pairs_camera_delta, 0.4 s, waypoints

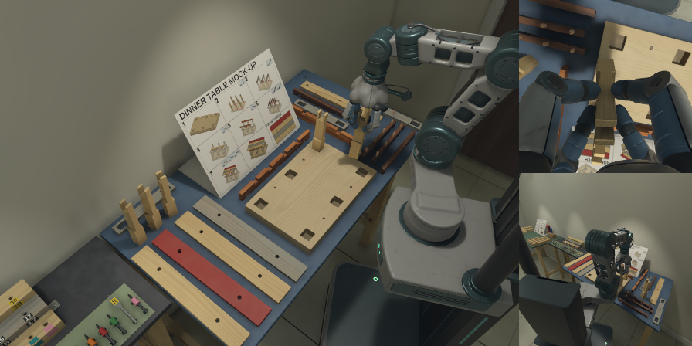R 301 -148 1243, 0 64 77, -95 25 -20, 22, tips 0 -21 156, 22 0 156, 0 21 156, -22 0 157. Base. Camera 1881, 0 -65 -76

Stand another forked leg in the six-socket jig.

position x=+23 y=+44 z=-9 rotation rx=-0.4 ry=+7.8 rz=+9.3 grip=-15 thumb thumb_x=+0 thumb_y=+14 thumb_z=-8 index index_x=-24 index_y=+0 index_z=-13 middle middle_x=+0 middle_y=-24 middle_z=-14 ring ring_x=+26 ring_y=+0 ring_z=-15 | base forward=+0 left=+0 turn_left=+0.0
